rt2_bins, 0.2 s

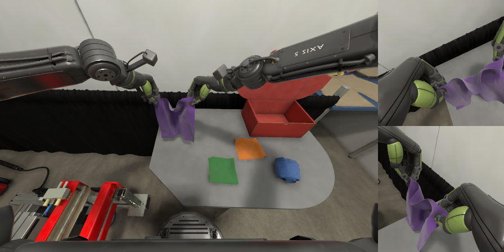R 491 -11 1064, -5 46 -89, 83 51 22, 0, tips 16 44 123, 21 56 126, 4 49 125, -13 47 122, -28 49 109. L 494 126 1066, 0 -26 -96, -100 0 0, 0, tips 14 -45 122, 22 -55 125, 4 -57 124, -13 -52 122, -28 -54 109. Base. Head 0 48. Camera 102 1 1360, 67 0 -74, 0 -100 0

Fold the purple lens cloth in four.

0 129 123 132 146 113 110 255 128 128 128 128 128 128 128 128 128 128 128 128 128 128 128 128 128 128 128 128 128 255 128 128 128 128 128 128 128 128 128 128 128 128 128 128 128 128 128 128 128 128
